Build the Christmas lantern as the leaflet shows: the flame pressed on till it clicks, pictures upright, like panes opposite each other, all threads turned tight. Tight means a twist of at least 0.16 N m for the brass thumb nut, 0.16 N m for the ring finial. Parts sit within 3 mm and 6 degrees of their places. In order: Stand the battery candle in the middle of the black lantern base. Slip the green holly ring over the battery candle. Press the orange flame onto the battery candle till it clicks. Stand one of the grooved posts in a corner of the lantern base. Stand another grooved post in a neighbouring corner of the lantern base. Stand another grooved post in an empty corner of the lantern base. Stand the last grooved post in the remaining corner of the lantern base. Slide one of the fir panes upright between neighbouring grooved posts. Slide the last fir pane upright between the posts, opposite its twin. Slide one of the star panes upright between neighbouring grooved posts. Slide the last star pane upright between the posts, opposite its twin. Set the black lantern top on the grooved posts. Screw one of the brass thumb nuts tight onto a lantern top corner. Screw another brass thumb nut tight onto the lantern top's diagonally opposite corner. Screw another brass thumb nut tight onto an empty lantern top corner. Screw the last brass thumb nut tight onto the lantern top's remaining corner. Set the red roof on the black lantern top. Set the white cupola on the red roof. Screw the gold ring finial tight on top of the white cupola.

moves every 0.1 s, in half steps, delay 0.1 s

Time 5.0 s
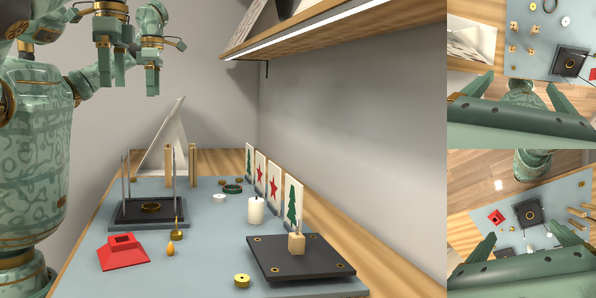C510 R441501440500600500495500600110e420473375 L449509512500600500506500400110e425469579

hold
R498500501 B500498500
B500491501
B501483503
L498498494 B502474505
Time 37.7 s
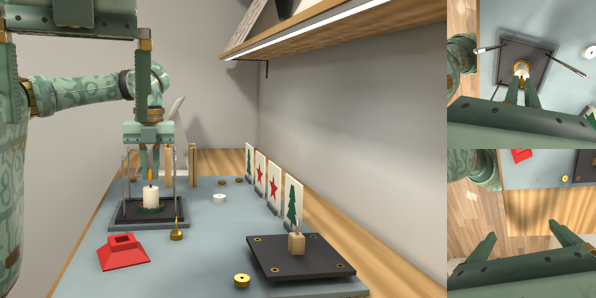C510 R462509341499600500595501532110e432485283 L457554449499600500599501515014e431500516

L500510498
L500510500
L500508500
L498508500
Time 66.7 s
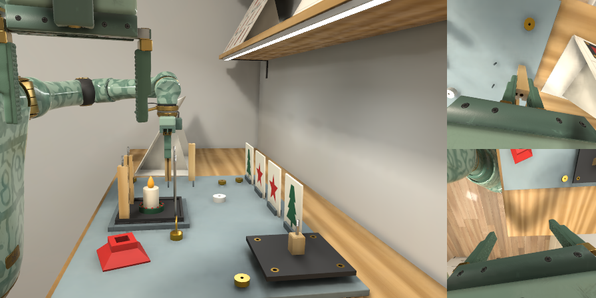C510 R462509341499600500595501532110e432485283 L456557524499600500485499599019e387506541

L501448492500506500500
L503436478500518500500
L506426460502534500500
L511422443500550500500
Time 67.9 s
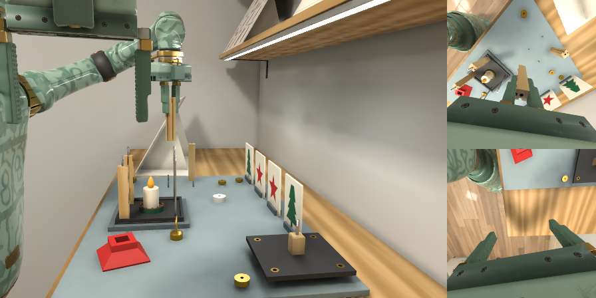C510 R462509341499600500595501532110e432485283 L464518491499600501577500564019e408485530

L518480406498560500500
L517496416498548500500
L514508433498532500500
L511512457498520500500
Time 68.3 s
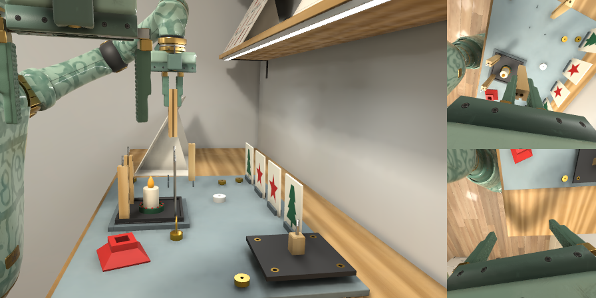C510 R462509341499600500595501532110e432485283 L468514471499600501597501525019e419479519

L506508475498510498500
L502504488
L499502496500500500500
hold
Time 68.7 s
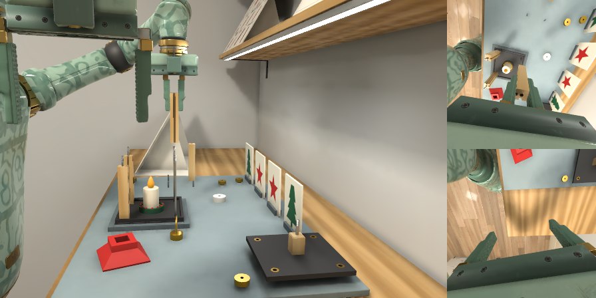C510 R462509341499600500595501532110e432485283 L470516464500600500599500515019e423480516

hold
hold
L498500502
L498506502
L498510500
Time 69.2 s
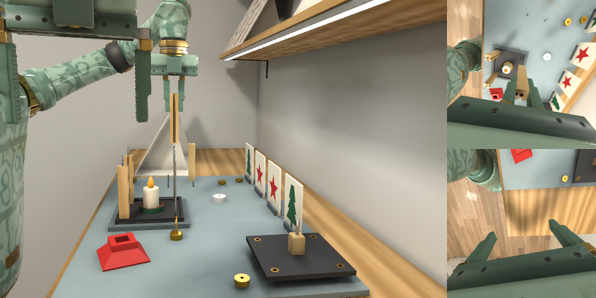C510 R462509341499600500595501532110e432485283 L470516464499600500599500515019e423480516

L500510500
L500510500
L498510500
L498506500
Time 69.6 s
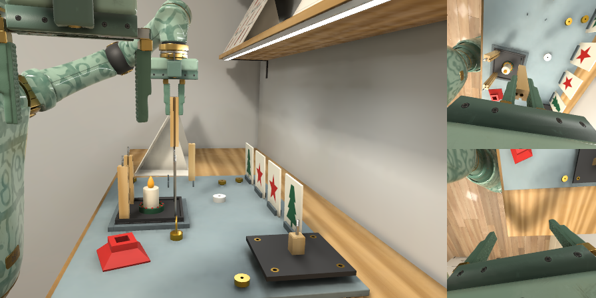C510 R462509341499600500595501532110e432485283 L470518465499600500599501515019e423481517

hold
hold
L498516500
L498530500
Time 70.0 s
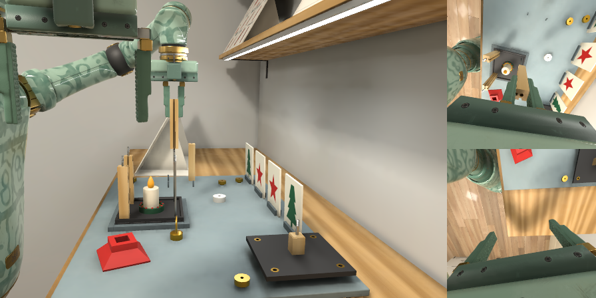C510 R462509341499600500595501532110e432485283 L470519464499600500599501515019e423482517

L500522500
hold
hold
hold
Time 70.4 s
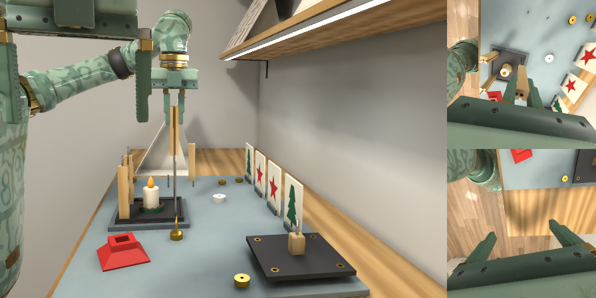C510 R462509341499600500595501532110e432485283 L470524464499600500599501515019e424484518

L500514502
L500532502
L498554500
L498568500
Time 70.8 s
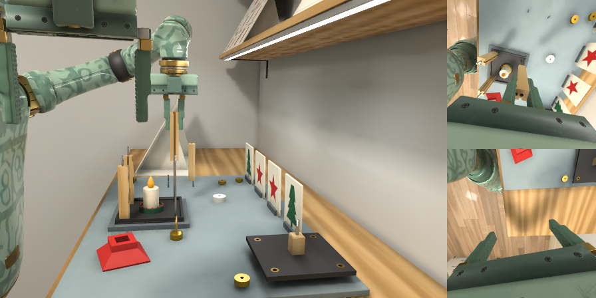C510 R462509341499600500595501532110e432485283 L470527465499600500599501515019e424486518

L498574500
L500574500
L498570500
L498562500
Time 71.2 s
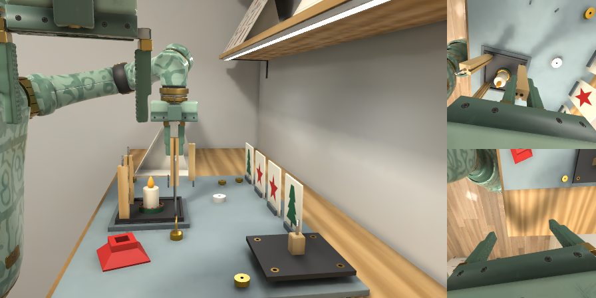C510 R462509341499600500595501532110e432485283 L470543464499600500599501515019e425495521

L498546500
L498528500
L498512500
hold
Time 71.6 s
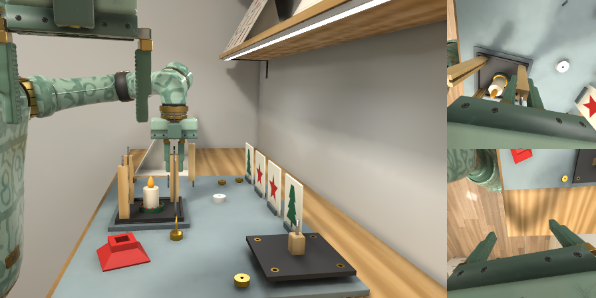C510 R462509341499600500595501532110e432485283 L469554464499600500599501515019e425501521

L500500500
hold
L500500500500500500511
hold
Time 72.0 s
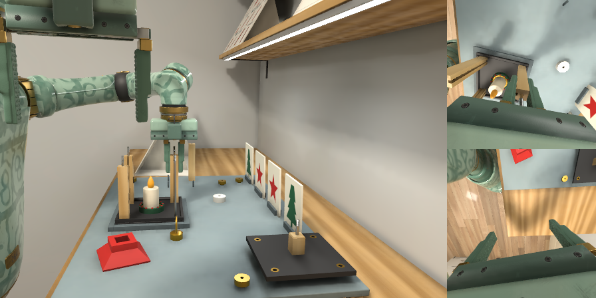C510 R462509341499600500595501532110e432485283 L469554464499600500599501515022e425501521

hold
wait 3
L498486500
L498468500
L500448500
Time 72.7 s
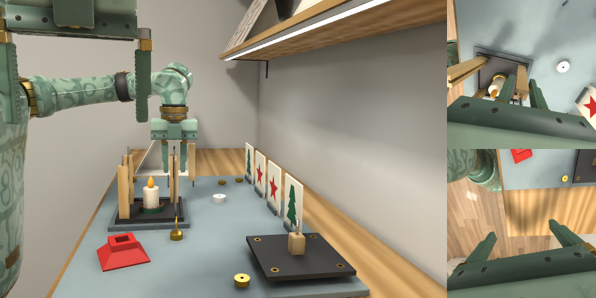C510 R462509341499600500595501532110e432485283 L469553464499600500599501515030e425501521

L500436502
L499438508
L499446520
L499452548
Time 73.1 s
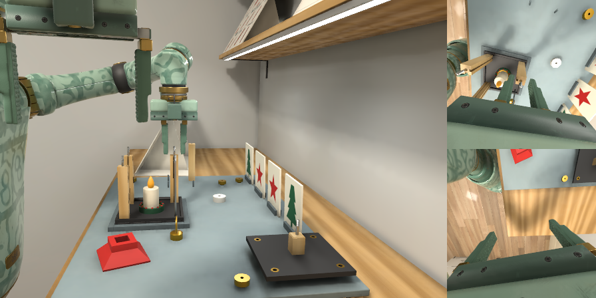C510 R462509341499600500595501532110e432485283 L470541465500600500599500515030e424494521

L500456577500500500513
L504470594
L507484600
L509498602
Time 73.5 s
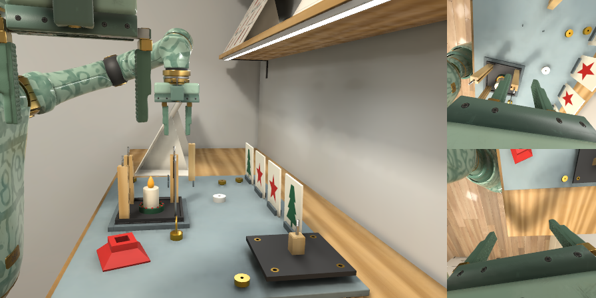C510 R462509341499600500595501532110e432485283 L470532480500600500599500515043e416490526

L511506601
L513516601
L513522599
L514530597
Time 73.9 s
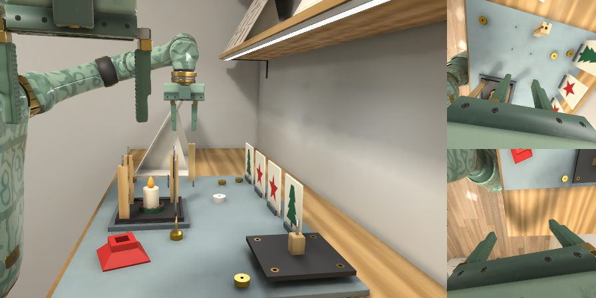C510 R462509341499600500595501532110e432485283 L472533502499600500599501515043e408491532

L512534593
L508536580
L507532562
L504526541
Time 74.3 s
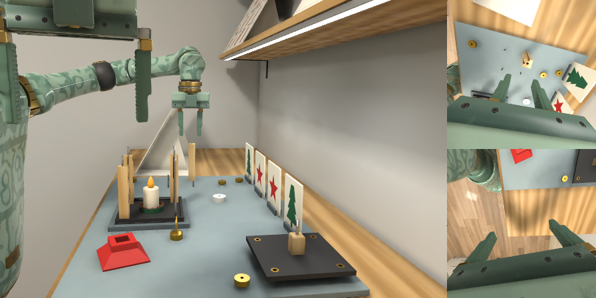C510 R462509341499600500595501532110e432485283 L475539519499600500599501515043e405494534

L500516524
L498506510
L499502504
L500500500
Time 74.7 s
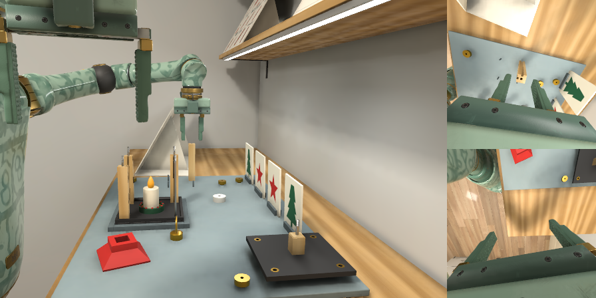C510 R462509341499600500595501532110e432485283 L475544527499600500599501515043e404496535

hold
hold
hold
L500514498
L500530498
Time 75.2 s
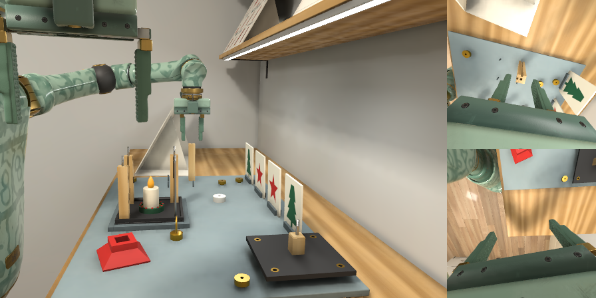C510 R462509341499600500595501532110e432485283 L475544528499600500599501515043e404496535

L498548500
L498556500
L498546500
L498528500
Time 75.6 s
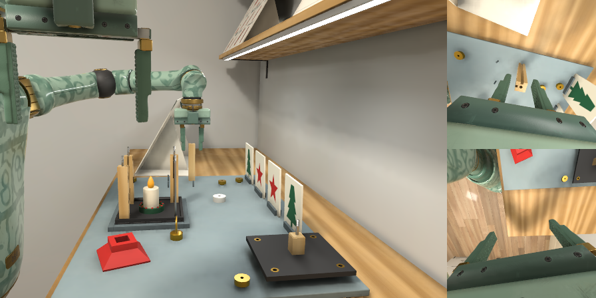C510 R462509341499600500595501532110e432485283 L475553527499600500599501515043e404500535

L500512500
hold
hold
L498498500500500500460
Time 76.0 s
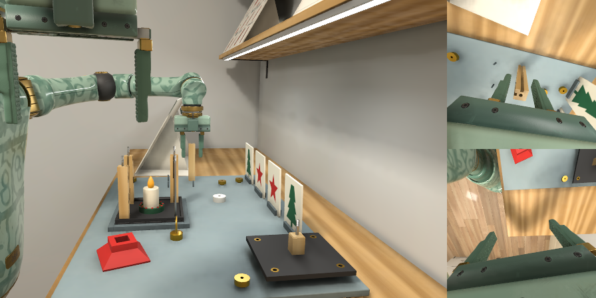C510 R462509341499600500595501532110e432485283 L475557527499600500599501515043e404502536

L498498500500500500460
L498500500500500500465
hold
hold
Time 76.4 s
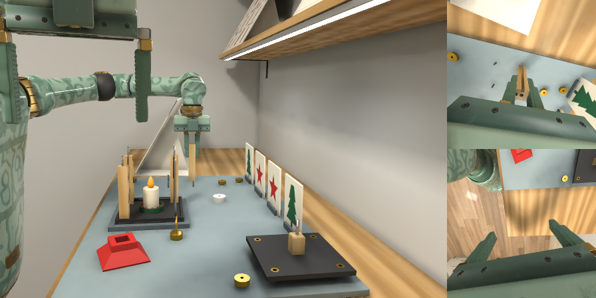C510 R462509341499600500595501532110e432485283 L475557527499600500599501515019e404502536

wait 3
L500486500
L500470500
L500456498
L499448494
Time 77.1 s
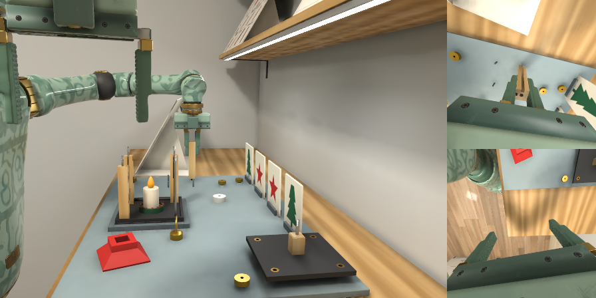C510 R462509341499600500595501532110e432485283 L475554527499600500599501515019e404500536

L500438476
L501432454
L502430434
L502432421
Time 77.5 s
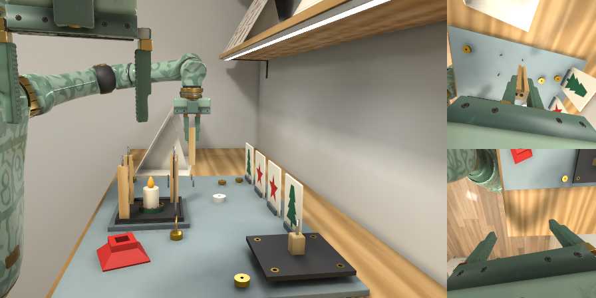C510 R462509341499600500595501532110e432485283 L476541522499600500599500515019e405495534

L501438413
L502444409
L500450407
L501452403
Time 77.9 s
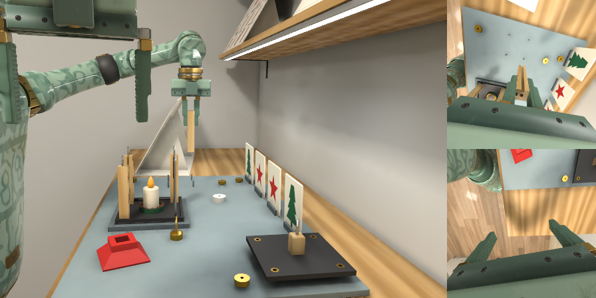C510 R462509341499600500595501532110e432485283 L476528504499600501599501515019e411488529

L501456403
L499460401
L497468398
L497470398
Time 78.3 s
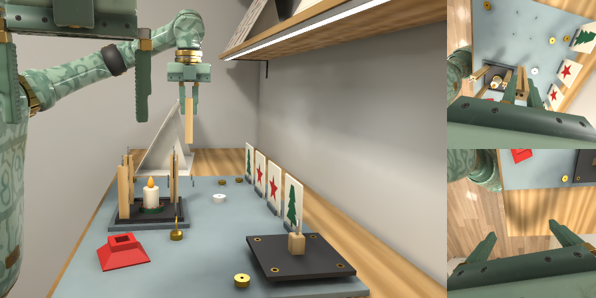C510 R462509341499600500595501532110e432485283 L477518483499600501599501516019e419481521

L497476398
L496482396
L494490396
L491496398
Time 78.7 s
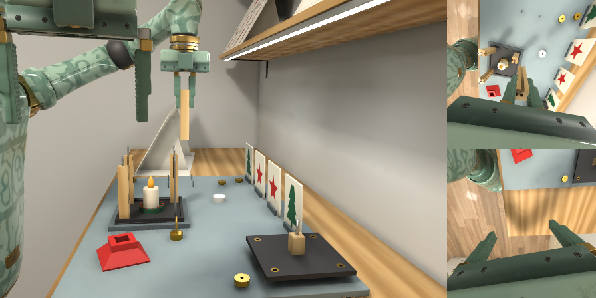C510 R462509341499600500595501532110e432485283 L476514463499600501599501515019e428477510

L491504412
L490512430
L491514454
L494510475e514516488
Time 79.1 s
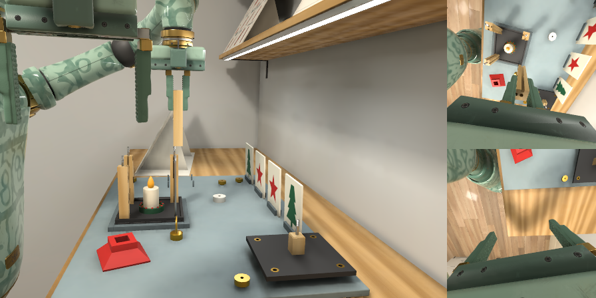C510 R462509341499600500595501532110e432485283 L475514442499600501599500515019e435477498

L498506490
hold
L498498500
hold
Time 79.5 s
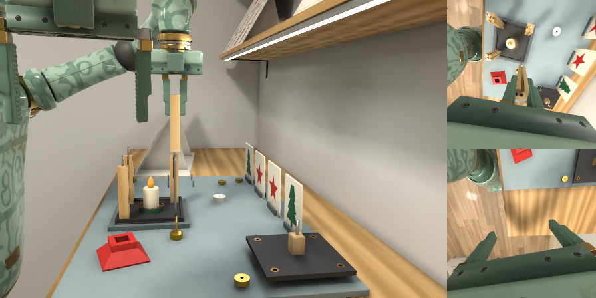C510 R462509341499600500595501532110e432485283 L474516437499600500599500515019e437479496

hold
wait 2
L498504500
L498508500
L498510502
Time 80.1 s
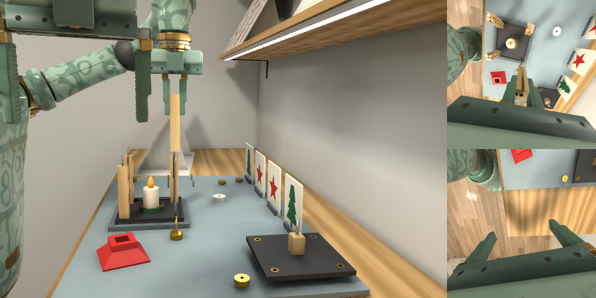C510 R462509341499600500595501532110e432485283 L474516437500600500599500515019e437479497

L500510502
L500510500
L498510500
hold
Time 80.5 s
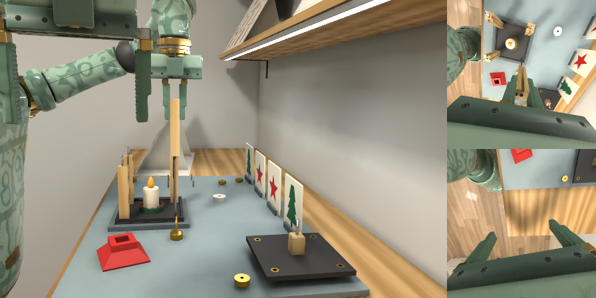C510 R462509341499600500595501532110e432485283 L474518437499600500599500515019e437481497

hold
L500498500
hold
L498502500
L498516500
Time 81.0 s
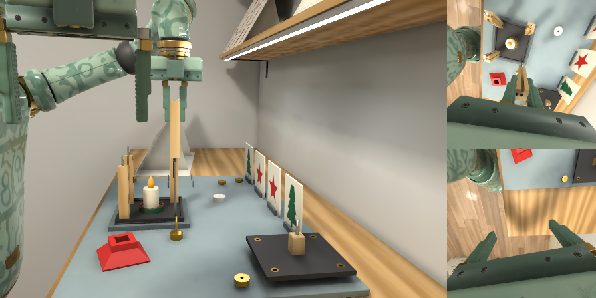C510 R462509341499600500595501532110e432485283 L474519437500600500599500515019e437481497

L500528500
L500520502
hold
hold
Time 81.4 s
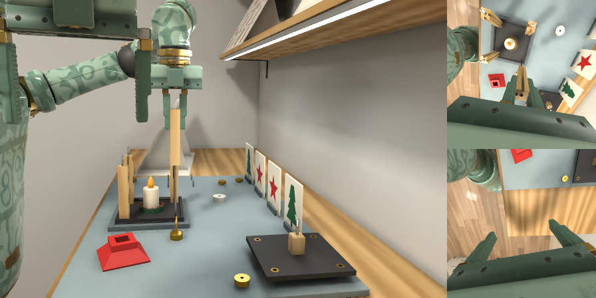C510 R462509341499600500595501532110e432485283 L474523437499600500599500515019e438484498

hold
L498514500
L498532500
L500554500
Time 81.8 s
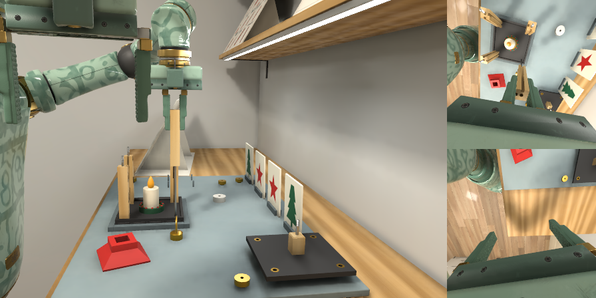C510 R462509341499600500595501532110e432485283 L474524437500600500599500515019e438484498

L500568500
L498576500
L498574500
L498570500
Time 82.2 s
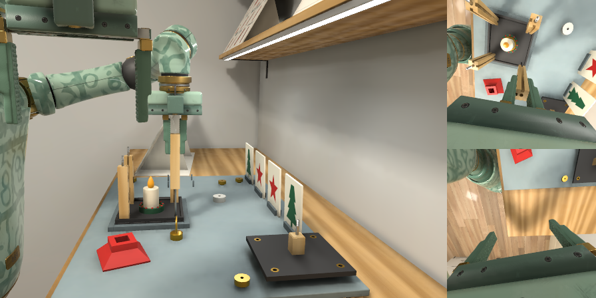C510 R462509341499600500595501532110e432485283 L474539437499600500599501515019e440493500

L498564500
L500546500
L500526500
L498512502
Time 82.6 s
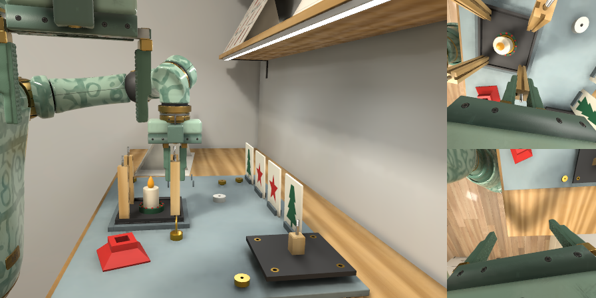C510 R462509341499600500595501532110e432485283 L473552437499600500599501515019e441501501

hold
hold
L498500500500502500511
hold
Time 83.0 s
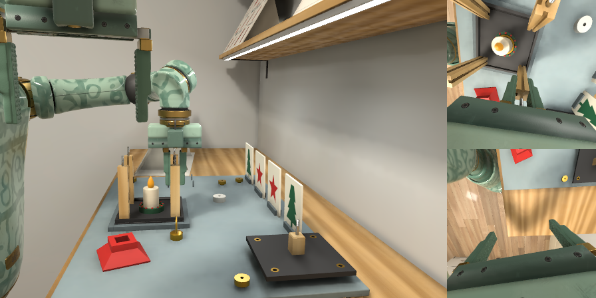C510 R462509341499600500595501532110e432485283 L473554437500600500599500515019e441502502

hold
L500498500
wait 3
L498486500
L500470500
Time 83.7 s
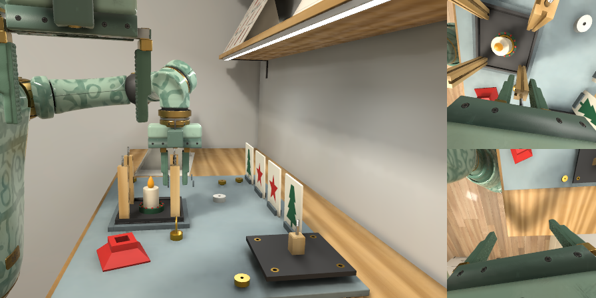C510 R462509341499600500595501532110e432485283 L473554437499600500599501514030e441502502

L500450500
L498436502e497464493
L499436508504500501500e495462495
L501446518508500501497e492460497
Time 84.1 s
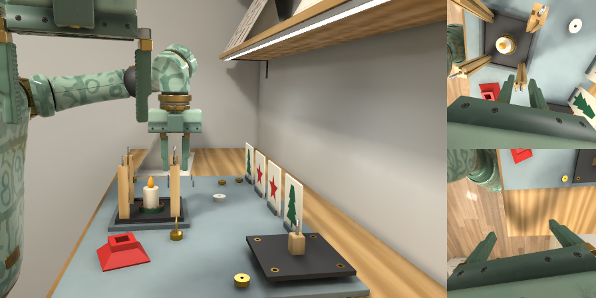C510 R462509341499600500595501532110e432485283 L473546437500600500599500514030e440496501

L506448543518498503500
L510452568524498504500
L515462585520500503500
L518478594512500502500
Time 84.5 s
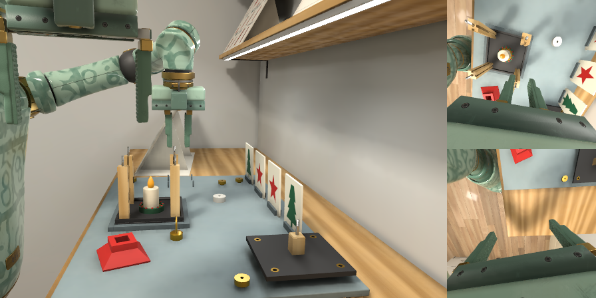C510 R462509341499600500595501532110e432485283 L475533446498599511599500515027e437485501

L515490587506500501500
L512498571
L507500548
L504502527
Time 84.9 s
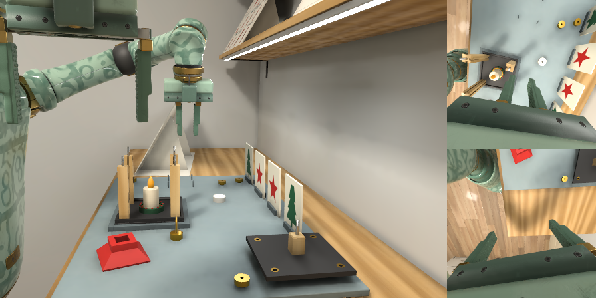C510 R462509341499600500595501532110e432486283 L478530465497599517599501515027e431482508

L502502512
hold
hold
hold
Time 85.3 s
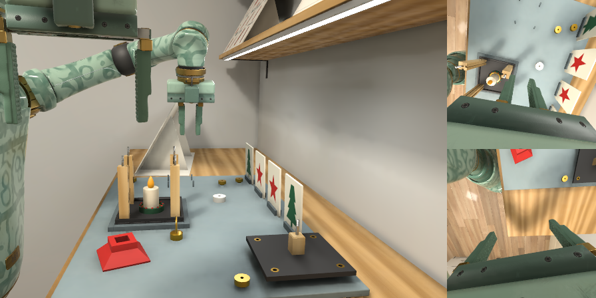C510 R462509341499600500595501532110e432485283 L479530468497599517599501515027e430482510

B501501500
B505505500
B511510499
B515515498
L501502504500500500500 B519518499
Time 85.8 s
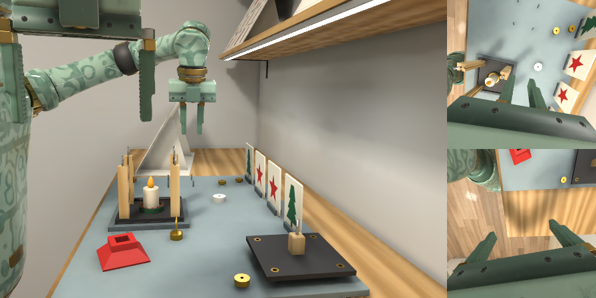C510 R463509343499600500595501532110e434485285 L481530470497598517599500515027e432482512

B521520499
B521521498
B519519498
B517516499
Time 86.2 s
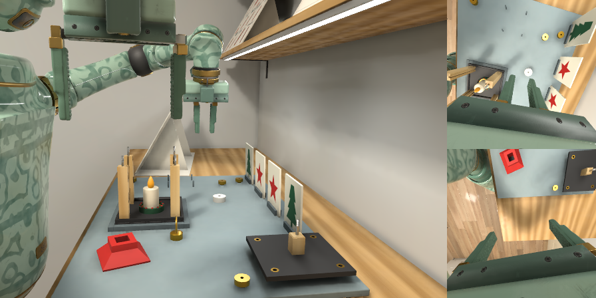C510 R471509353499600500595501532110e440485295 L489530480497598517599500514027e439482522

B513512499
B508507499
hold
hold
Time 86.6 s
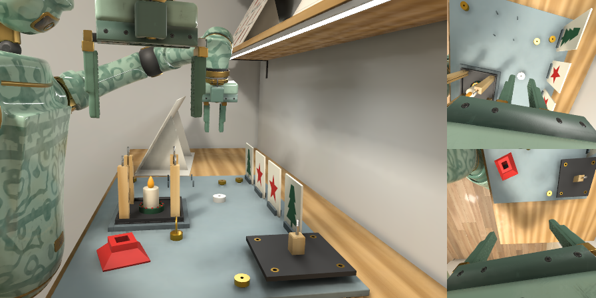C510 R475509359499600500595501532110e445485300 L494531486497598517599501514027e445482528

hold
hold
hold
L492490511
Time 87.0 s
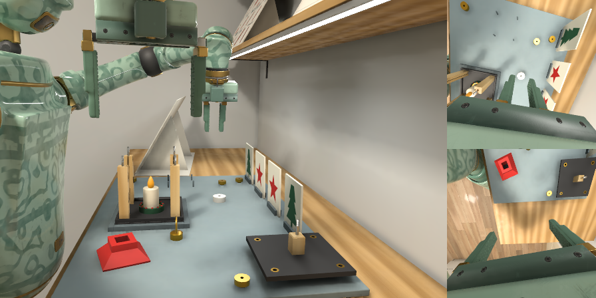C510 R475509358499600500595501532110e445485301 L494530485497598517599500514027e445482528

L486480528502500500500
L480470556504500501500
L479468578506500501500
L491482592508500501500
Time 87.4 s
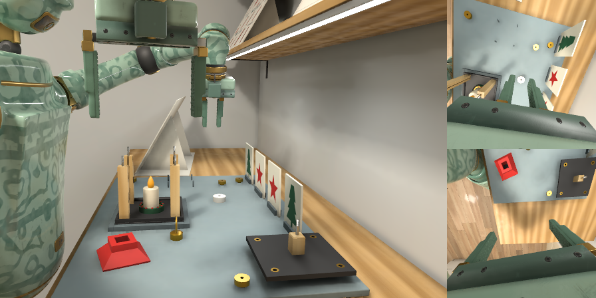C510 R475509358499600500595501532110e445485300 L491527492497598519599500514027e440479531

L505506596510498501500
L517534593512498502500
L526556587512500502500
L542562575512500502500
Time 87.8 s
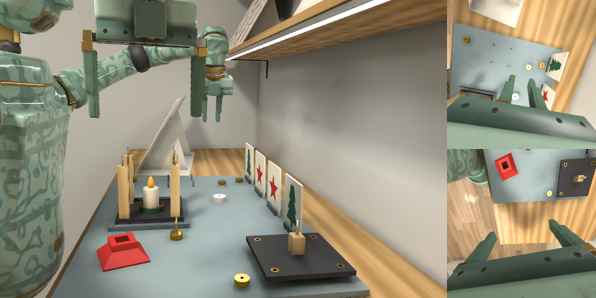C510 R475509358499600500595501532110e445485300 L492528512496597525599500515027e433479538

L558556561512500502500
L579544542512500502500
L593534527510500499500
L589524515508500499500
